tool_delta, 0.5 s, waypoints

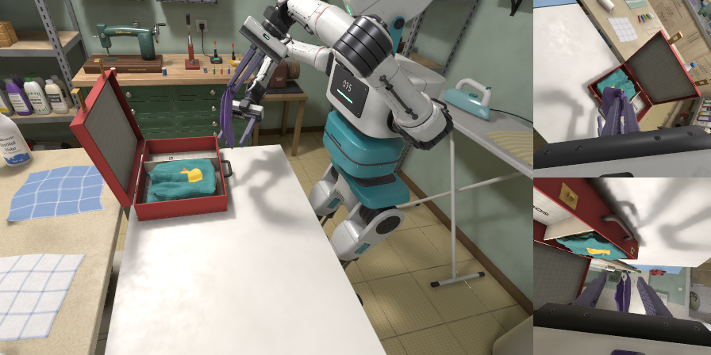R -87 519 832, -30 35 -89, 95 0 -32, 71. L -71 300 770, -56 80 -21, -82 -50 27, 7. Base. Camera 681, 4 63 78, 100 -7 0

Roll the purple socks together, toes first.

R500500500 L481499497500500500501
